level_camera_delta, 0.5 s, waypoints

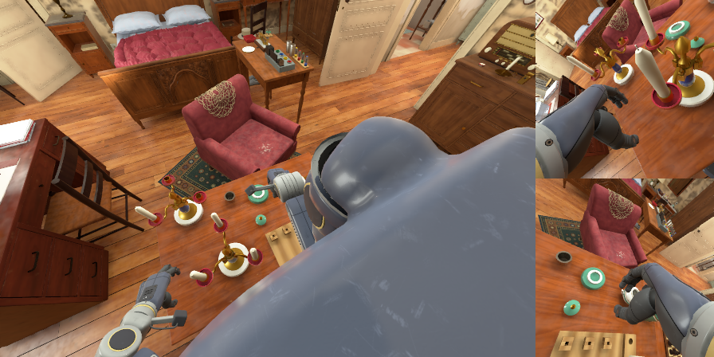R 23 606 338, -1 100 0, -16 0 99, 34, tips 15 22 124, 24 71 125, 6 71 125, -10 40 66, -21 39 60. L -298 668 15, 0 100 0, 25 0 -97, 65, tips 15 -6 124, 24 -87 126, 6 -87 125, -10 -40 66, -22 -39 60. Base. Head -45 57. Camera 871, 0 84 54, 100 0 0

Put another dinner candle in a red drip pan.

R680546465490541504499t500500500i500499500m500500500r500500500l500500500 L501500500500500500501t500500500i500500500m500500500r500500499l500500500 B500500500
